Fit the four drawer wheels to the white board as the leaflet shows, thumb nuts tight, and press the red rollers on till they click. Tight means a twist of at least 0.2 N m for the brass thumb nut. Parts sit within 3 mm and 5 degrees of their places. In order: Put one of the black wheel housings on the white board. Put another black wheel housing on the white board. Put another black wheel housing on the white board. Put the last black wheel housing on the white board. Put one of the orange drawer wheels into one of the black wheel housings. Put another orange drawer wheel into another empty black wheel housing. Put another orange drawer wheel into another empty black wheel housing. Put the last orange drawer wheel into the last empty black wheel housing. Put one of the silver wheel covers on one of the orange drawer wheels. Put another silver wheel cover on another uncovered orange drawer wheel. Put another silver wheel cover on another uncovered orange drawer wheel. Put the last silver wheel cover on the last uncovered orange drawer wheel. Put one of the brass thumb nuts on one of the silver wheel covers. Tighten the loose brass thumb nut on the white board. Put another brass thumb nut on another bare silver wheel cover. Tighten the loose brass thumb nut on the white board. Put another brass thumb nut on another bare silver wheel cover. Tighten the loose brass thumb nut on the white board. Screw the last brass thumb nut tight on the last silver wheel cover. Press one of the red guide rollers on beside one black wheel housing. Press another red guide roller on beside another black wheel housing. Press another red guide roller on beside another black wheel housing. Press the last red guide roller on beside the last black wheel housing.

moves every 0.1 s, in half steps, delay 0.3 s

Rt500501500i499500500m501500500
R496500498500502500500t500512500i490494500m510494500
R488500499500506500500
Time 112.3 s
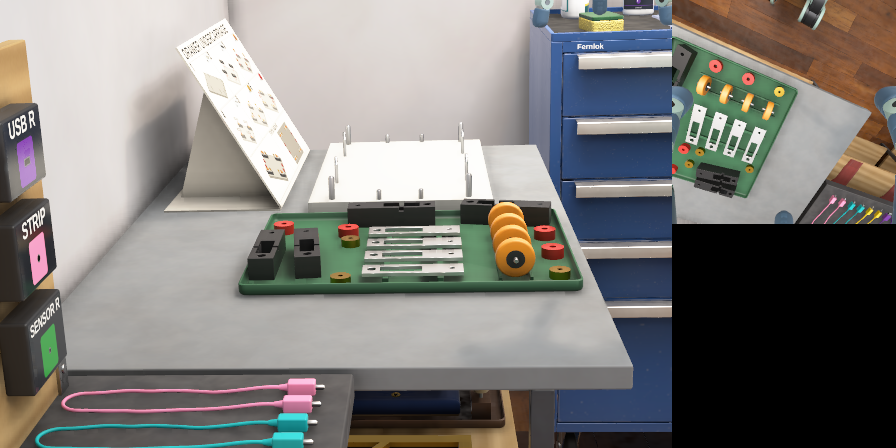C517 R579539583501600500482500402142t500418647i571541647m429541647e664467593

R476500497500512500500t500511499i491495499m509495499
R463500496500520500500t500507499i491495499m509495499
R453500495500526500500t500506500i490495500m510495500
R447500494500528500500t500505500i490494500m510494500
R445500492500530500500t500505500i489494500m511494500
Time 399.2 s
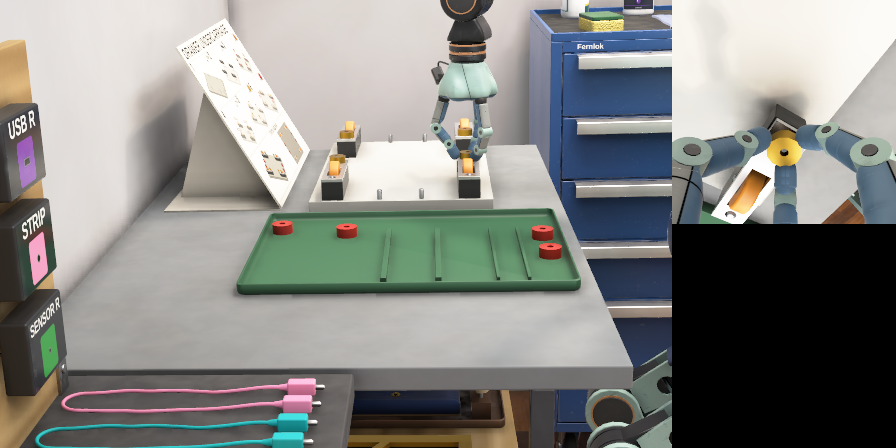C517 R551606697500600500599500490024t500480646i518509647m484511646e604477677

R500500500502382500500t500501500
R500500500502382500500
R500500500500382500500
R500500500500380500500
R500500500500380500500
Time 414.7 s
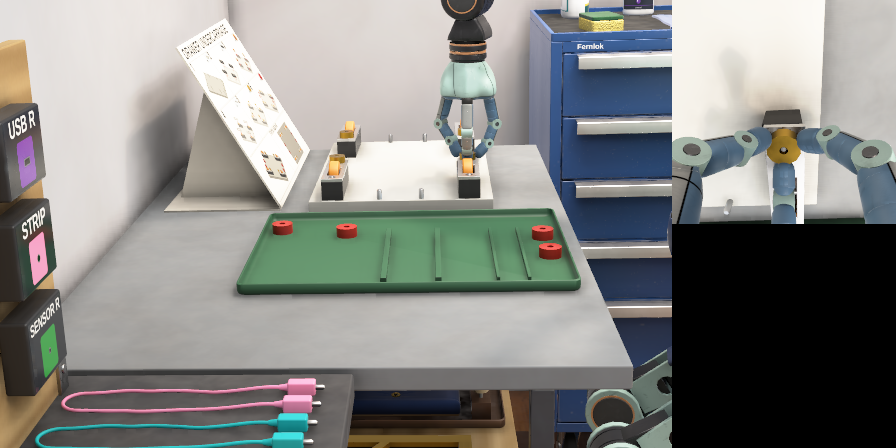C517 R551605697500600500579500438022t500480645i516511646m484509645e605477677

R500500500498616500500t500512495i484490491m515491492
R500502500500618500500t500514493i482489489m517490490
R500502500500618500500t500516492i479487487m519489488
R502500500498618502500i480487487
R502500500498616502500m519489489
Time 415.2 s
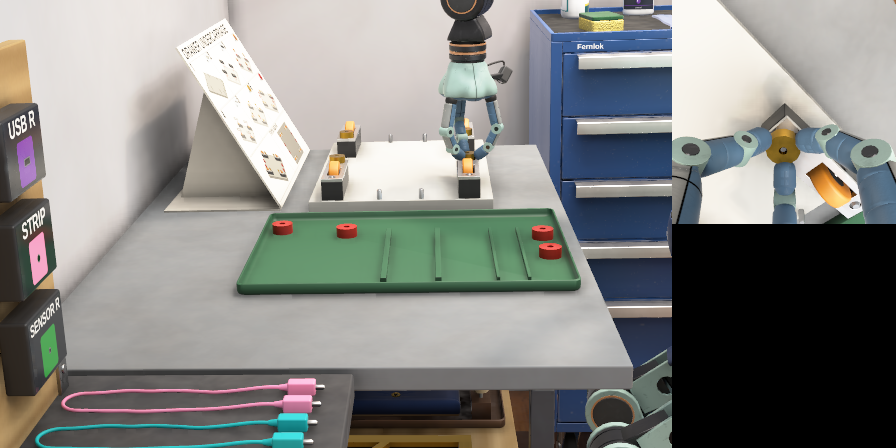C517 R551606697500600500508500400021t500481645i516510645m485509644e604477677

R500500498498618500500
R500500498498618500500
R500500498498618500500
R500500498498618500500
R500500498498618500500
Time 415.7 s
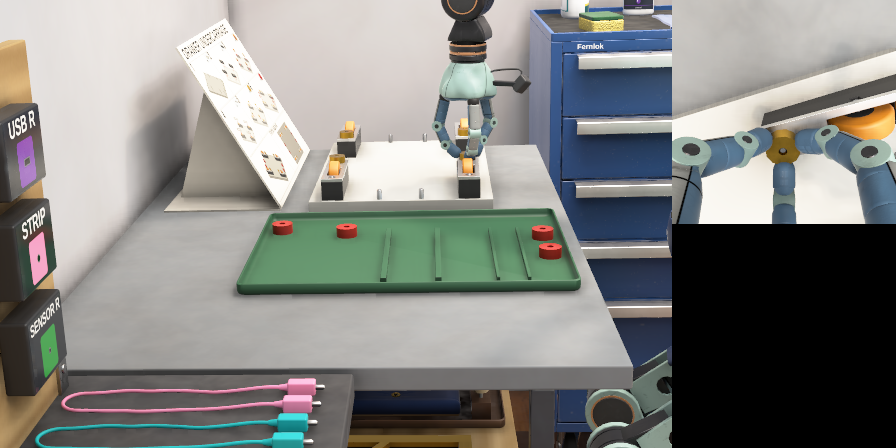C517 R551606697500600500414500448021t500481645i515510645m484509645e604477677

R500500498500618500500
R500500498500614500500
R500500498498590502500
R500500498498568502500i481487488m521489487
R500500498500554500500
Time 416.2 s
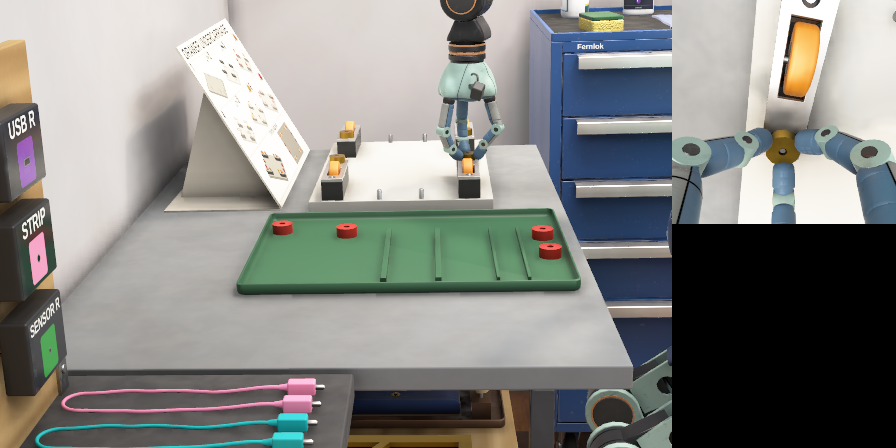C517 R551606697500600501415500553021t500481645i515510645m484509645e604477677

R500500498500552500500
R498500498498552500500
R498500498498552500500
R498500498500552500500
R498500498500552502500
